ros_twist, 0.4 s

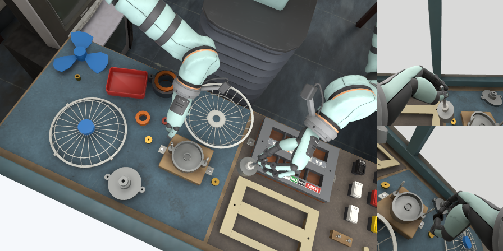R 482 -74 128, 6 0 -100, 99 -10 6, 5, tips 14 26 91, 15 50 92, 5 38 53. L 509 133 237, 25 -65 -72, -93 -36 -1, 0, tips 13 -33 104, 20 -44 105, 6 -47 105. Base. Camera 714 -15 756, -38 -5 -93, -38 92 11

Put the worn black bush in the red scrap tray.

right_twist: {linear: {x: -0.112, y: -0.199, z: -0.038}, angular: {x: 0.01, y: 0.07, z: -0.20}}
right_gripper: {position: 0.000}
right_thumb: {thumb_x: 0.001, thumb_y: 0.005, thumb_z: -0.003}
right_index: {index_x: 0.001, index_y: -0.004, index_z: -0.001}
right_middle: {middle_x: 0.000, middle_y: 0.000, middle_z: 0.000}
left_twist: {linear: {x: 0.000, y: -0.001, z: 0.000}, angular: {x: 0.00, y: 0.00, z: 0.00}}
left_gripper: {position: 0.000}
left_thumb: {thumb_x: 0.000, thumb_y: 0.000, thumb_z: 0.000}
left_index: {index_x: 0.000, index_y: 0.000, index_z: 0.000}
left_middle: {middle_x: 0.000, middle_y: 0.000, middle_z: 0.000}
cmd_vel: {linear: {x: 0.000, y: 0.000}, angular: {z: 0.000}}
